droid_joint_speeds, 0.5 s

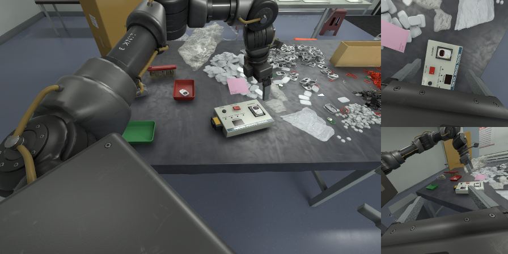R joints 33 46 -23 124 -48 21 -111, 447 -118 1002, 8 99 -7, 100 -9 -4, 110. L joints 104 30 -105 74 -68 10 -75, 681 252 928, 26 -16 -95, -52 -86 1, 110. Torso joints 643. Camera 106 54 1335, 47 45 -76, 69 -72 0

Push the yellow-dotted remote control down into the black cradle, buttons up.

done
